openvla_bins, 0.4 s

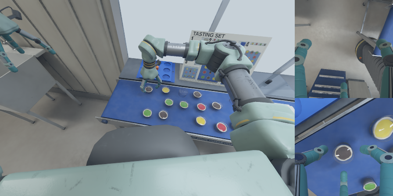R 10 -74 604, 0 58 81, 39 75 -54, 77, tips 0 -47 147, 41 23 147, -40 23 147. L -495 -176 412, 0 58 81, 89 -38 27, 142, tips 0 82 147, 71 -41 147, -71 -41 147. Base. Camera 505, 0 -58 -81

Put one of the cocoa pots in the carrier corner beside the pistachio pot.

128 136 140 128 128 128 94 128 139 128 120 123 128 136 123 128 128 128 128 128 128 128 255 128 128 128 128 128 128 128 128 128 128 128 128
